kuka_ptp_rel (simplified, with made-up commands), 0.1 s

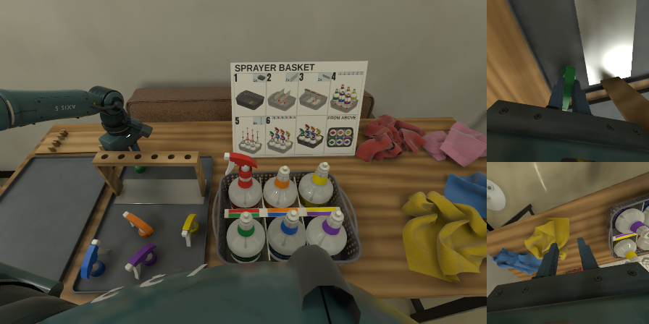R joints 87 89 -80 135 -90 88 -145, 331 -330 1055, 16 3 -99, -19 98 0, 34. L joints 82 60 -111 70 -84 63 -94, 485 468 857, 0 1 -100, -97 23 0, 15. Torso joints 453. Base. Head 15 48. Camera 105 20 1379, 65 17 -74, 26 -97 0

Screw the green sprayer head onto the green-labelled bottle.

L: PTP_REL {A1 0.17, A2 0.13, A3 0.03, A4 0.20, A5 -0.06, A6 0.16, A7 0.08}
L: GRIP(0.3)
